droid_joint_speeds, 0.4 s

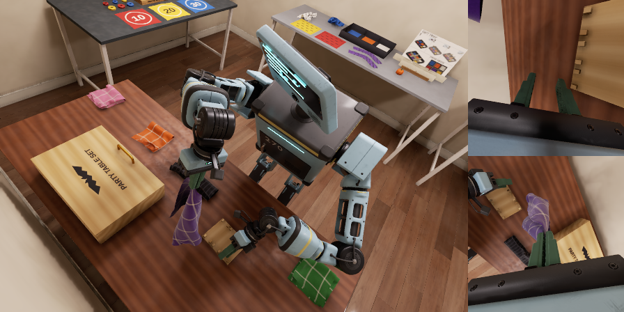R joints 142 12 -83 64 97 -104 -18, 584 -69 413, 21 -1 -98, 93 -31 21, 2. L joints 77 34 -66 116 24 -76 -34, 554 89 82, 68 -21 -71, -68 20 -71, 36. Torso joints 402. Base. Camera 871 170 1005, -57 -29 -76, -63 75 19

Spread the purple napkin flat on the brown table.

[0.00, 0.00, 0.00, 0.00, 0.00, 0.00, 0.00, 0.96, 0.00, 0.00, -0.01, 0.01, -0.02, 0.01, -0.01, 0.70, 0.000, 0.000, 0.000, 0.000]
